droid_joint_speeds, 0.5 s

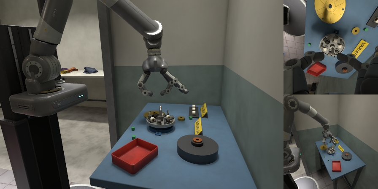R joints -23 19 7 111 -31 58 0, 513 205 145, 9 -13 -99, 91 41 3, 33, tips 0 -29 157, 30 125 157, 0 27 160, -30 125 157. Torso joints 764. Base. Camera 781 -529 361, -41 87 -26, 91 41 -4

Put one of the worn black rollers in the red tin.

[0.01, 0.24, -0.18, -0.04, -0.15, -0.08, 0.47, 0.78, 0.000, 0.000, 0.000, 0.000, 0.000, 0.000, 0.000, 0.000, 0.000, 0.000, 0.000, 0.000, 0.001, 0.000, 0.000, 0.000]
